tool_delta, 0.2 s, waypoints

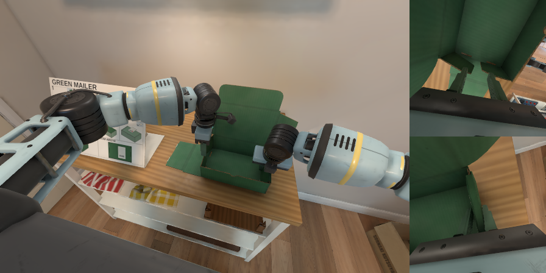R 227 497 345, 13 96 27, 95 -4 -31, 22. L 1 448 405, -1 100 0, -19 0 -98, 46. Base. Head 15 44. Camera 532, 0 70 72, 100 0 0

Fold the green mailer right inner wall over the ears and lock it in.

R496501507496501499499 L500500503500500500501 B500500500
